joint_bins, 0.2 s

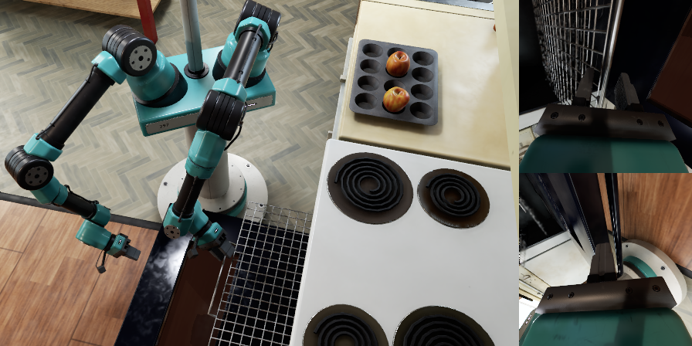R joints 64 91 94 -106 -38 67, 357 -384 339, 43 70 -57, -30 -48 -82, 0. L joints -31 88 80 82 -63 72, 589 -85 615, 64 46 -61, -34 -54 -77, 36. Camera 1237 -217 1987, -54 20 -82, 32 95 2

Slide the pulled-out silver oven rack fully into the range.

128 128 128 128 128 128 0 128 128 128 128 128 128 0
